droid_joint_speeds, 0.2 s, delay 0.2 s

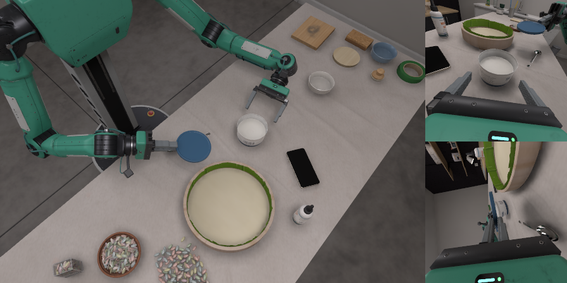R joints 9 18 -15 119 -126 53 63, 576 -79 137, 61 74 -28, -18 -21 -96, 9. L joints 32 27 -7 69 -88 86 -77, 685 272 65, 18 -89 -41, -98 -20 0, 110. Torso joints 755. Camera 968 -314 976, -32 35 -88, 73 68 0

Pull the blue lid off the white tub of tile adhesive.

[-0.35, 0.42, 0.43, 0.07, 0.66, -0.05, -0.33, 1.00, 0.01, 0.05, -0.12, 0.34, -0.06, 0.11, 0.18, 0.07, 0.000]
